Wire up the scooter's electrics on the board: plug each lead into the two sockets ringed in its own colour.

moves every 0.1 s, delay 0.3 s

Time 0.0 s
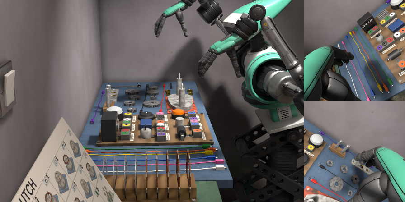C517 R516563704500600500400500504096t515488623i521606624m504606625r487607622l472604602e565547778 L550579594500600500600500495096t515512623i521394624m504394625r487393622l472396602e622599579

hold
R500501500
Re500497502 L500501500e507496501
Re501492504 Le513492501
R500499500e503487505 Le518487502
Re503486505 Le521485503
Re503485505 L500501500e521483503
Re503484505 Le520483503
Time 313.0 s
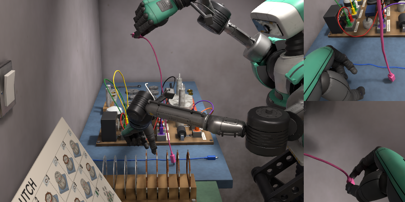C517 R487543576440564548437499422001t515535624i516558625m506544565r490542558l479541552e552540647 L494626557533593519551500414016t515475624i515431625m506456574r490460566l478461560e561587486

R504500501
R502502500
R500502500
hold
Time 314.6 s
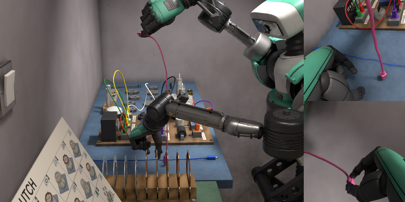C517 R491543577440564548437499422001t515535624i516558625m506544565r490542558l478541553e553539650 L496631556516597517569501428016t515475624i515431625m506456574r490460566l478461560e569586479

L511506511497491504500
L507504508
hold
hold
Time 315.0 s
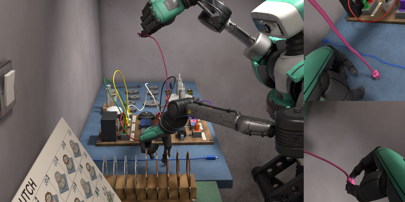C517 R492543577440564548437499422001t515535624i516558625m506544565r490542558l478541553e553539650 L500635558505599513581503441016t515475624i515431625m506456574r490460566l478461560e575584475

hold
L506501506503504501500
L511503511505507503500
L513503513504506503500
L510502511
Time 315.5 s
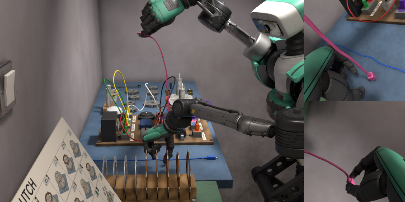C517 R491543577440564548437499422001t515535624i516558625m506544565r490542558l478541553e553539650 L502636559503599512583504444016t515475624i515431625m506456574r490460566l478461560e575584475

hold
L502500503
hold
Lt500496500i500504500
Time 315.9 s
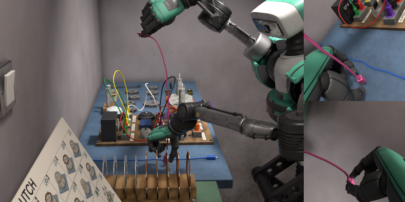C517 R491543577440564548437499422001t515535624i516558625m506544565r490542558l478541553e553539650 L506637564501599516579509439016t515475624i515431625m506456574r490460566l478461560e576585475

hold
Lt500496500i500504500
Lt500497500i500504500
Lt500497500i500504500
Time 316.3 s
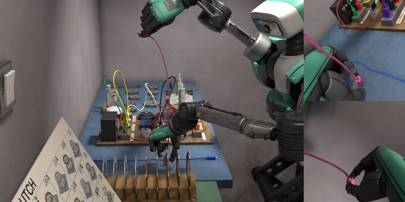C517 R491543577440564548437499422001t515535624i516558625m506544565r490542558l478541553e553539650 L506637565501599516579509439016t515475624i515431625m506456574r490460566l478461560e576586475

Lt499497500i500504500
Lt499497500i500504500
Lt499497500i500504500
Lt500497500i500504500
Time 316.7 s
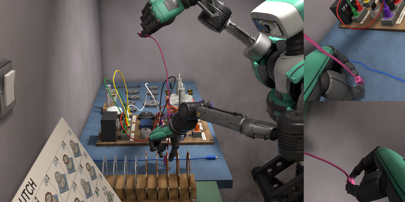C517 R491543577440564548437499422001t515535624i516558625m506544565r490542558l478541553e553539650 L506637565501599516579509439008t516470624i516437625m506456574r490460566l478461560e576585475

Lt500496500i500505500
Lt500499499i500502499
Lt501494498i501506497m500500498r500499499l501500499
Lt501489497i502511496m500500497r500500497l501500497
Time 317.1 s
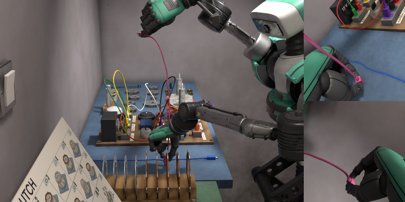C517 R491543577440564548437499422001t515535624i516558625m506544565r490542558l478541553e553539650 L506637565501599516579509439003t515467624i516441626m506456574r490460566l478461560e576585475

Lt502488496i502511496m500500497
Li502511496m500500497r500500497l501500497
Lt501488496i502512496m500500497r500500497l501500497
Lm500500497r500500497
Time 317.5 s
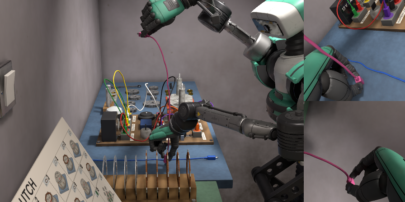C517 R491543577440564548437499422001t515535624i516558625m506544565r490542558l478541553e553539650 L506637565501599516579509439001t515466624i516443625m506456573r490460565l479461559e576585475

Lm500500497r500500497l500500498
hold
L500498500m500500497r500499497l500499498
R500502502498500497500 L500490501500498499500
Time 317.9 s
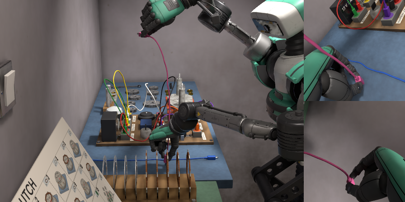C517 R491543577440564548437499422001t515535624i516558625m506544565r490542558l478541553e553539650 L506637565501599516579509439001t515465624i516443625m506456569r490460561l480461555e576585475

R500506504495500493500 L501479503500495499500m500500497
R500510509492501490500 L503468507501492499500r499499499l500499499
R501512515490502488500 L505462512501490499500
R502514524488502486500 L507458518500490499500e488484507
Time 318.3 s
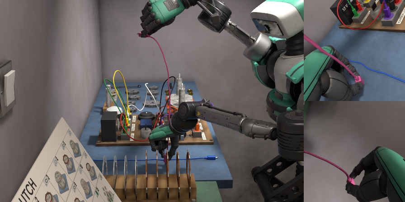C517 R492543577441565547437500422001t515535624i516558625m506544565r490542558l478541553e553539650 L506636565501599516579509440001t515465624i516443625m507456565r491460558l479460553e576585475

R503515532488501485500 L509456523500490499500t502488497m500499499r500499499l500499499
R503517541487501484500 L510456527500490499500
R504517546487501484500t501506499i501494498 L512458529500490499500
R505518551487502484500t501507498i501492497m500500499r500500499l500500499e504525549 L512460531500490499500
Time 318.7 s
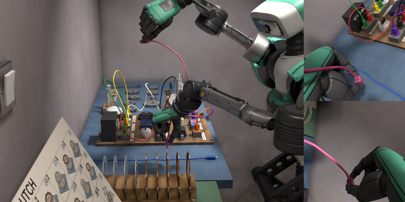C517 R492549582453580539436499423001t515535624i516558625m506544565r490542558l478541553e550543656 L508622569501598517586508450001t515465624i516443625m507456564r490459557l479459552e573581476

R506518554488502484500t501508497i501491497m500501498e509525549 L513462533501490499500
R507518556488502485500t501510497i501490497r500501498l500501499e513526549 L514464536501491499500e474473530
R507519557489501486500t501511496i501490496l500501499e516528546 L515466537501491499500e477471532
R506519557489501486500i501489496m500500499e520527543 L516468538501491498500
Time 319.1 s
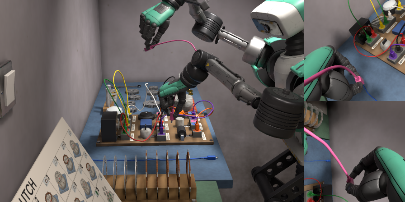C517 R495556599472593523435499424001t515535624i517558625m506544565r490542558l478541553e550553674 L512605580499598517592507463001t515465624i516443625m507455563r490458556l478458551e564574483

R506520557489501486500i502489496 L516471540501490499500
R506520556489501487500 L517475542500490499500
R506521555489501487500 L518478543501490499500
R506523555489501487500 L519483545501489499500e489474550
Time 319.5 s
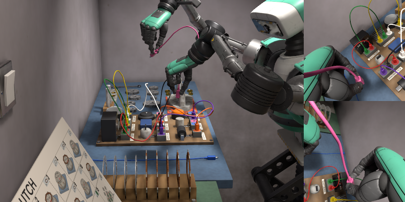C517 R498564621491599508433500426001t515535624i516557625m506545563r490543556l478542551e556564693 L518591594499598519597506475001t515465624i516443625m507455563r490458556l478458551e555563496

R506525555489501487500t501510497i501491496 L519490546501489499500e493475553
R506526554489501487500t501509498i501492497 L519500546501490499500e495481554
R506527553488502486500t501507498i501493498 L518509545501493500500e497488550
R506531551488502485500t501509497i501492497 L516522540
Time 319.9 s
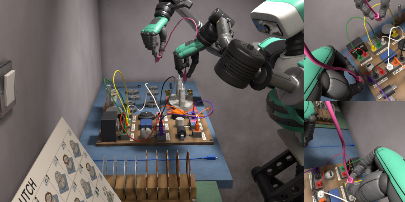C517 R502573643509599491432500427001t515535624i516557625m506545563r490543556l478542551e567574706 L525582612497598519599505490001t515465624i516443625m507455563r490458556l478458551e549552515

R505535548487501485500t501510497i501490497 L513532534501499500500
R504538543487501486500t501511497i502489496 L510540526
R503539538487501486500 L507544519
R503538530488501486500i502489496e505508502 L505544512
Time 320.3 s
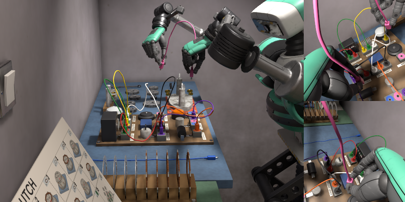C517 R505584664527593474430501428001t515535624i516557625m506545563r490543556l478542551e577581714 L532585629496598519600504500001t515465624i516443625m507455563r490458556l478458551e547547536

R502537522489501488500e500509500 L503541507e495513511
R501531514491501490500e498509498 L502535503e497510507
R500526507493501492500t501510497i501491497 L501527501
R500519503495501494500t501508497i501492497 L501520500
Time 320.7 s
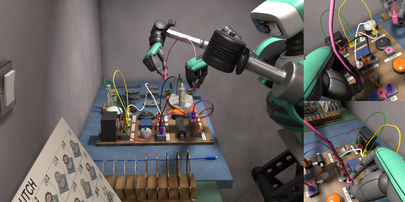C517 R507600679544579458430501429001t515535624i516557625m506545563r490543556l478542551e581586716 L535602638496598520600504500001t515465624i516443625m507455563r490458556l478458551e544553545

R500514501496500496500t501504499i501496499 L501514500
Rm500500501r500499501l501499501 L500506500
R500502500m500500502
Rr500499502
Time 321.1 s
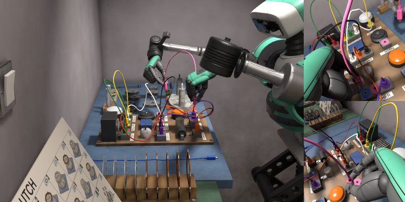C517 R508610682551569449428501430001t515535624i516557625m506545563r490543556l478542551e580589715 L536614639496598520600504500001t515465624i516443625m507455563r490458556l478458551e543556547

hold
hold
hold
Rm500499501l500500501 L499511499500500497500
L499521499501500495500
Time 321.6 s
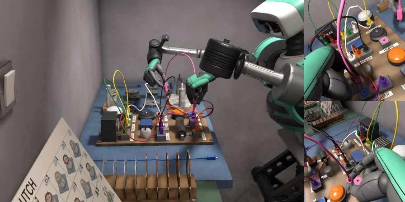C517 R508612682553567448429501430002t516534624i517558625m507545565r490542558l479541552e580590715 L536616639496598520600504500001t515465624i516443625m507455563r490458556l478458551e543557547

L499526500
L500521501501500498500
L500516502
L500510504
L500505506
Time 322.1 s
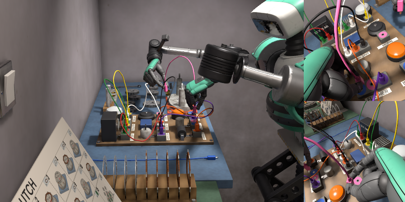C517 R508612682553567448429501430001t516534624i517558625m507544565r490542559l478541553e580590715 L535623639501598521600499500001t515465624i516443625m507455563r490458556l478458551e541561547

L500502506
L501500506e499508506
L501500505e498511504
L500500503e498509501
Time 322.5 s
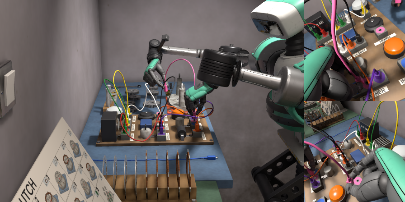C517 R508612683553567448429501430001t516534624i517558625m507544566r490542559l478541553e580590715 L535628640501598521600499500001t515465624i516443625m507455563r490458556l478458551e541564549

hold
L500499500
hold
hold
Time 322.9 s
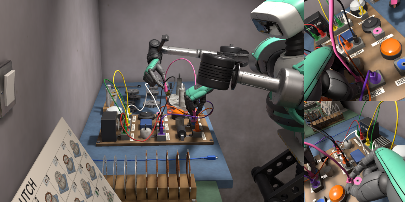C517 R508612683553567448429501430001t516534624i517558625m507544566r490542559l478541553e580590715 L535628642501598521600498500001t515465624i516443625m507455563r490458556l478458551e540567550

L501499500501500501500e499503498
L502499499502501502500e498508496
L502501499e497511495
L501504499501500501500e498511499
L500506500e498513500
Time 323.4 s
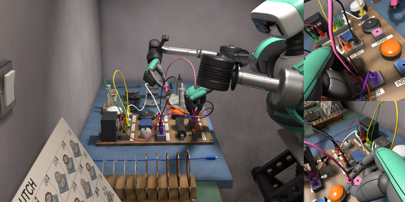C517 R508612683553567448429501430001t516534624i517558625m507544566r490542559l478541553e580590715 L535628643501598522600499500001t515465624i516443625m507455563r490458556l478458551e540568550

L500507500e498513499
Le499510500
hold
hold
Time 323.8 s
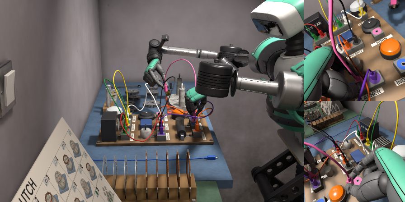C517 R508612682553567448429501430001t516534624i517558625m507544566r490542559l478541553e580590715 L536629643499597523600501500001t515465624i516443625m507455563r490458556l478458551e539572549

hold
hold
L501503500
L501507501500500499500t502480493i503520492m500500501r500499500
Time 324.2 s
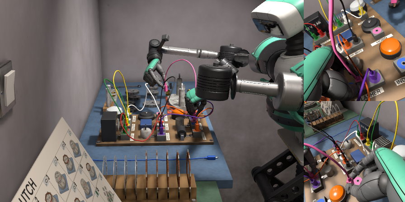C517 R508612682553567448429501430001t516534624i517558625m507544566r490542559l478541553e580590715 L536630642499597523600501500001t515465624i516443625m507455563r490458556l478458551e539574549

L501511501500501499500t503472488i505528486e499513500
L500512501499508499500e498519494
L500513500499515499500m500500499
L499511500499519499500t504472488i505528486
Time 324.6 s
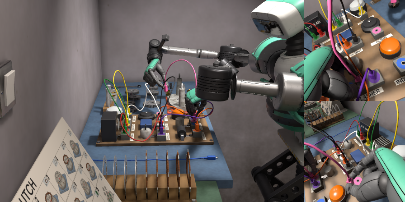C517 R508612682553567448429501430001t516534624i517558625m507544566r490542559l478541553e580590715 L536630643500597524600501500000t515465624i516444625m507455563r490458556l478458551e539575549

L500512500499521499500
L500513501499521499500
L500514501499520499500
L501514501499513499500
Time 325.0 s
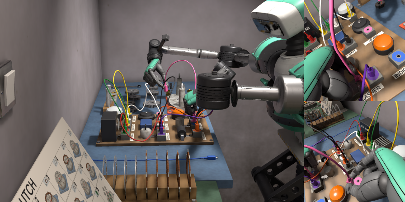C517 R508612682553567448429501430001t516534624i517558625m507544566r490542559l478541553e580590715 L535632642504597523598500480000t516464624i516444625m507455563r490457556l478458551e538579544

hold
hold
hold
hold
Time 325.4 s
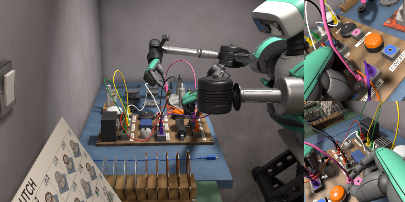C517 R508612682553567448429501430001t516534624i517558625m507544566r490542559l478541553e580590715 L535632642509597522592501460000t519464624i516444625m507455563r490457556l478458551e538580538

L501508501499500500500t499473488i505527487
L501503500500500500500t498483493i503517493m500500502r500501502l500501501
L501501500t497498499i500501499m500501505r500501504l501503504
L501499500t496507500i499492500m500501510r500502508l500501506
L501491499t496507500i499491500l500501504e500492499
L501480497t496507500i499491500r500501505l500500502e501487498
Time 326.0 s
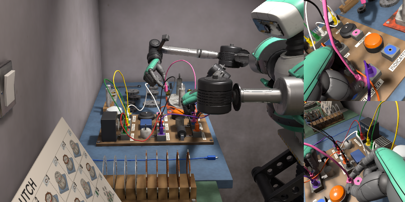C517 R508612682553567448429501430001t516534624i517558625m507544566r490542559l478541553e580590715 L535632642508597522592501460000t519464624i516444625m507455563r490458557l478459551e538580537

L501468494t499503500i500497500m499500502l500500502e502482495
L502460493
L503457492t501499500
R500500499 L503456492l501500501
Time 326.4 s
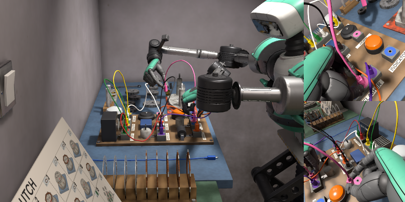C517 R508612683553567448429501430001t516534624i517558625m507544566r490542559l478541553e580590715 L535630642509597522592501460009t515471624i515436625m507456573r490460564l478460556e538578537

R499499497500501500500 L502456492
R497499494501501501500 L502457492499500500500e504479494
R494498489502502502500 L502459491496498501500l500501501e506473500
R492498484502503502500 L502462489492496503500
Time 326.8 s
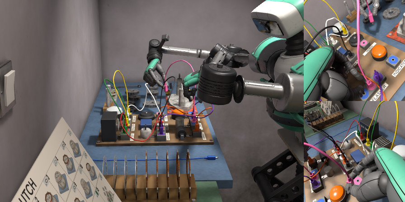C517 R508612682553567448429501430001t516534624i517558625m507544566r490542559l478541553e580590715 L536612639509597522592501460011t515472624i516434625m506456574r490460566l478460558e539571534

R490505480503505502500 L502464484489495504500
R490518479503505502500 L502470478487494504500
R492525483503504502500 L500482477487494504500
R495527489502503502500 L499496480488494503500
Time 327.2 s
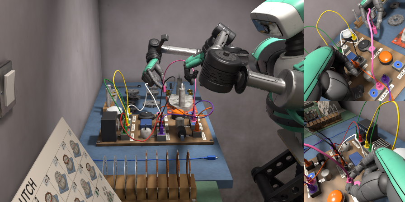C517 R506611679551569448427501431001t516534624i517558625m507544566r490542559l478541553e580590715 L537597636507598519592501461011t515472624i516434625m506456574r490460566l479461559e541561534

R498525495t501506498i500494498 L499510487490495503500
R499521498t501505499i500495499 L500516493492496502500
R499515499 L501516497494498501500
R500510499i501495498 L500512499496498501500
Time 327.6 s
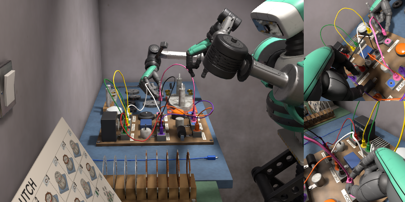C517 R502620672546572448423502436001t516534624i517558625m507544566r490542559l478541553e580592715 L537588626500600501595500470011t515472624i516434625m506456574r490460566l479461560e544553535

R500505499t500505499 L500507499
hold
hold
hold
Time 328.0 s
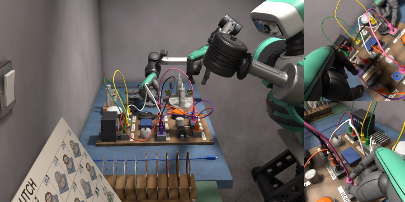C517 R502627671545572448423502436001t516534624i516558625m507544566r490542559l478541553e580594715 L536593624498600492596500474011t515472624i516434625m506456574r490460566l479461560e544553537

R500500500501500500500
R501501500503500500500
R502501500504500501500
R502502500
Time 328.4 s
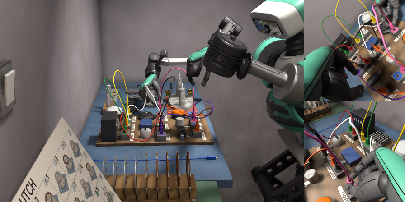C517 R502627671545572448423502436001t515534625i516557625m507544566r490542559l478541553e580594715 L536594623498600492597500474011t515472624i516434625m506456574r490460566l479461560e544553537

R501504500
R500507500
R500507500
R501505500
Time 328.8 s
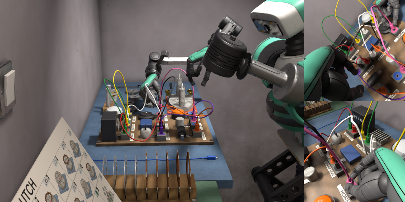C517 R502628671544575451423504436001t515534625i516557625m507544566r490542559l478541553e581594715 L536594623498600492597500474011t515472624i516434625m506456574r490460566l479461560e544553537

Rt500507498i501495499
Rt500508497i501494498m500501499r500500499l500500499
Rt500510497i501492498m500501498r500501498
Rt500510497i501490497l500501498
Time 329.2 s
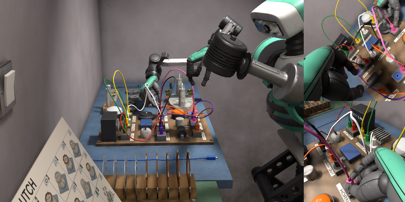C517 R502630671544575450423503436001t516534625i516557625m507544566r490542559l478541553e581594715 L536594623498600492597500474011t515472624i516434625m506456574r490460566l479461560e544553537

Rt500511496i501489496
R501505500501500499500t501520493i503481492l501500500
R501510500501500498500t502528488i505474487
R501513499501495498500e490502495
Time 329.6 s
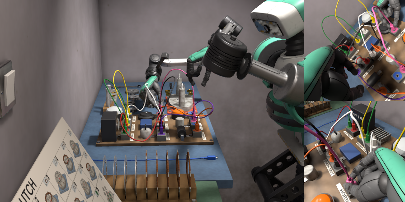C517 R502630671544575450423503436001t516535624i517557625m507545564r490543557l478541552e581594715 L536594623498600492597500474011t515472624i516434625m506456574r490460566l479461560e544553537

R501513499501487499500t502528488i505474487m500500499r499500499l500500499e481502490
R500511498501481499500e473505484
R500512498501479499500e471507480
R500513498501479499500
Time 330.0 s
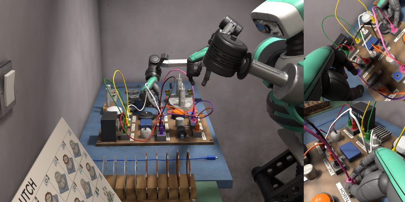C517 R502631671546574452424505435000t516536624i516556625m507545564r490543557l479541552e580595714 L537594623498600492597500474011t515472624i516434625m506456574r490460566l479461560e544553537

R501514498501479500500
R502514499502484499500t499529487
R503513499502492499500
hold
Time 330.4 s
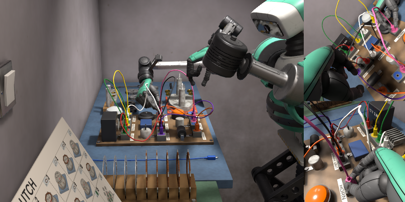C517 R502632671557574465443504418000t519535624i517555624m507545563r490543556l478541551e568596707 L537594623497600492597500474011t515472624i516434625m506456574r490460566l479461560e544553537

R504511501
hold
Le503493498
Le510480498
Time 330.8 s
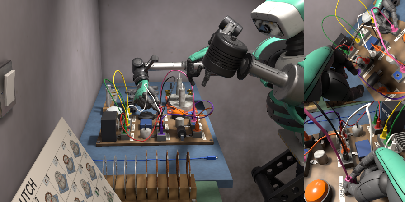C517 R501633670561575473455505411000t522535624i517555624m507545563r490543556l478541551e563596702 L537594623498600492597500474011t515472624i516434625m506456574r490460566l479461560e544553537

Le517468496
Le521465497
L499499502e524464498
Le526465500
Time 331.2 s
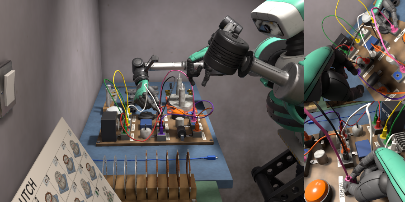C517 R501633670561575473455505411000t522535624i517555624m507545563r490543556l478541551e563596702 L537594623498600492597500474011t515472624i516434625m506456574r490460566l479461560e545550537

Le528467502
Le529469503
Le530472505
Le523479504
